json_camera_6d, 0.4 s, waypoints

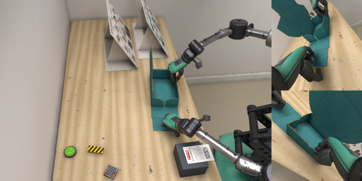R 218 -56 1356, 9 66 75, -98 18 -5, 0, tips 14 39 124, 21 52 124, 3 50 125, -13 47 121, -27 49 110. L 173 184 1194, -7 60 80, 47 73 -50, 25, tips 17 -19 106, 16 -75 107, 7 -44 74, -10 -40 66, -21 -39 59. Base. Camera 1001, 2 -68 -73
{"right": {"position": [0.218, -0.056, 1.356], "rotation": [0.167, 0.733, -0.659, -0.982, 0.183, -0.045], "gripper": 0.000, "thumb": [0.014, 0.039, 0.124], "index": [0.021, 0.052, 0.124], "middle": [0.003, 0.050, 0.125], "ring": [-0.013, 0.047, 0.121], "little": [-0.027, 0.049, 0.110]}, "left": {"position": [0.173, 0.184, 1.194], "rotation": [0.881, -0.337, 0.333, 0.468, 0.726, -0.504], "gripper": 0.025, "thumb": [0.017, -0.019, 0.106], "index": [0.016, -0.075, 0.107], "middle": [0.007, -0.044, 0.074], "ring": [-0.010, -0.040, 0.066], "little": [-0.021, -0.039, 0.059]}, "base": [0.000, 0.000, 0.000]}

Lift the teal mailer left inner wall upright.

{"right": {"position": [0.218, -0.051, 1.362], "rotation": [0.165, 0.733, -0.660, -0.982, 0.187, -0.038], "gripper": 0.000, "thumb": [0.014, 0.072, 0.107], "index": [0.020, 0.039, 0.118], "middle": [0.005, 0.040, 0.120], "ring": [-0.011, 0.042, 0.118], "little": [-0.027, 0.050, 0.109]}, "left": {"position": [0.172, 0.192, 1.202], "rotation": [0.880, -0.337, 0.335, 0.469, 0.725, -0.504], "gripper": 0.025, "thumb": [0.017, -0.019, 0.106], "index": [0.016, -0.074, 0.108], "middle": [0.007, -0.043, 0.075], "ring": [-0.010, -0.040, 0.067], "little": [-0.021, -0.039, 0.059]}, "base": [0.000, 0.000, 0.000]}
